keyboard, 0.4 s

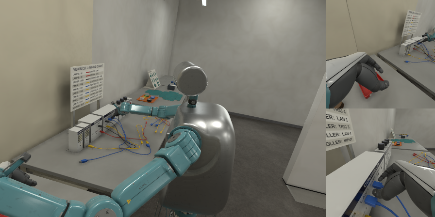R -311 595 1432, -64 75 18, 25 -2 97, 16, tips 14 26 124, 16 70 125, 7 44 68. L -360 462 508, 36 74 56, 84 0 -54, 16, tips 15 -25 124, 16 -68 125, 7 -43 74. Base. Camera 694, 5 31 95, 99 -14 0

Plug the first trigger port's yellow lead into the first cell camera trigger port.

R> d13 r17 s6 x1 thumb 0 0 1 middle 0 -1 3
